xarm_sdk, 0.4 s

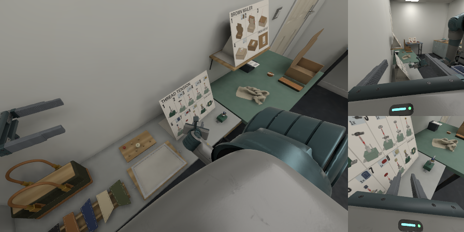R 393 -470 122, 43 -69 -58, -85 -53 0, 32. L 539 65 491, -15 -99 -7, -98 14 11, 128. Camera 112 -47 832, 47 -38 -80, -63 -78 0
right.set_servo_cartesian([392.7, -470.1, 122.2, 179.5, -54.7, -57.7])
right.set_gripper_position(216)
left.set_servo_cartesian([538.9, 65.4, 491.3, 121.4, -82.3, -39.7])
left.set_gripper_position(850)

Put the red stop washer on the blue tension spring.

right.set_servo_cartesian([415.8, -352.5, 116.6, 180.0, -54.6, -42.9])
left.set_servo_cartesian([539.0, 65.8, 491.2, 121.6, -82.3, -39.9])
